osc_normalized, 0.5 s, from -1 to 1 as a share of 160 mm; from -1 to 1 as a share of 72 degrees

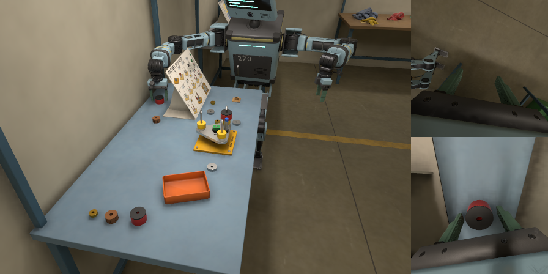R 622 -480 26, 0 -1 -100, 30 -95 1, 74. L 465 442 79, 0 0 -100, 98 22 0, 74. Base. Camera 2021 228 774, -80 -24 -56, -28 96 -1

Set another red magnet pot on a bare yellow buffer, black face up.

[0.001, -0.001, -0.009, 0.004, 0.005, 0.000, 0.19, 0.000, 0.000, 0.000, 0.000, 0.000, 0.000, -0.34, 0.000, 0.000, 0.000]
